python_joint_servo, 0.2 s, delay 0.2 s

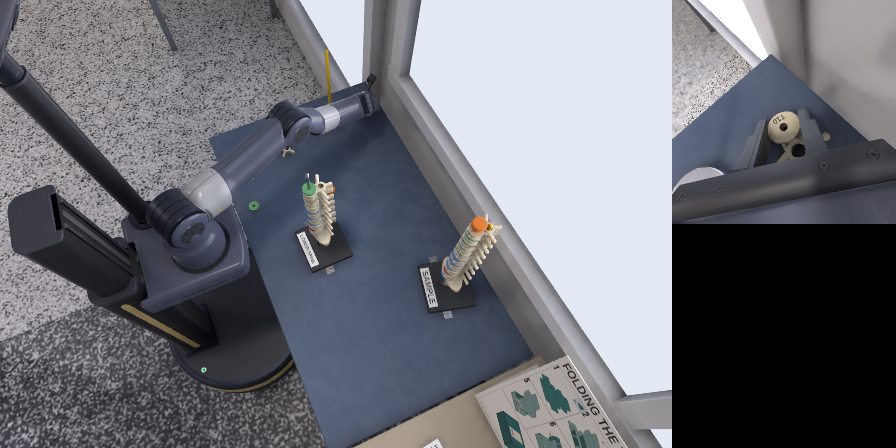R joints -23 93 23 44 38 -69, 733 384 19, 31 59 -74, 89 -46 0, 36. Torso joints 535. Base. Camera 253 -581 1287, 14 40 -91, 92 -39 -3
arm.servo_j([-0.394, 1.623, 0.406, 0.777, 0.663, -1.213])
arm.gripper.move(0.036)
torso.move(0.535)
base.move(0.000, 0.000, 0.000)

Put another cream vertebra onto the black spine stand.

arm.servo_j([-0.358, 1.507, 0.560, 0.854, 0.759, -1.429])
arm.gripper.move(0.000)
